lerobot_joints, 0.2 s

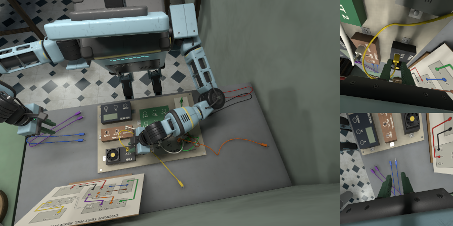R joints 137 78 -92 119 -71 96 -47, 400 -358 224, 0 18 -98, 100 0 1, 25. L joints 92 20 -68 96 80 -68 -22, 496 -63 89, 0 -62 -79, 100 0 0, 25. Torso joints 393. Base. Camera 719 82 932, -40 7 -91, 16 99 0
{"right_j1.pos": 137.3, "right_j2.pos": 78.4, "right_j3.pos": -92.0, "right_j4.pos": 119.0, "right_j5.pos": -70.8, "right_j6.pos": 95.8, "right_j7.pos": -47.1, "right_grip.pos": 23, "left_j1.pos": 91.8, "left_j2.pos": 19.5, "left_j3.pos": -68.3, "left_j4.pos": 96.1, "left_j5.pos": 79.8, "left_j6.pos": -68.0, "left_j7.pos": -21.8, "left_grip.pos": 23, "t1.pos": 392.6, "forward.pos": 0.0, "left.pos": 0.0, "turn_left.pos": 0.0}

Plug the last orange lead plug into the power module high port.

{"right_j1.pos": 137.3, "right_j2.pos": 78.4, "right_j3.pos": -92.1, "right_j4.pos": 119.0, "right_j5.pos": -70.8, "right_j6.pos": 95.8, "right_j7.pos": -47.2, "right_grip.pos": 23, "left_j1.pos": 95.8, "left_j2.pos": 21.9, "left_j3.pos": -65.3, "left_j4.pos": 99.3, "left_j5.pos": 83.4, "left_j6.pos": -72.9, "left_j7.pos": -19.8, "left_grip.pos": 23, "t1.pos": 392.7, "forward.pos": 0.1, "left.pos": -0.1, "turn_left.pos": 0.0}
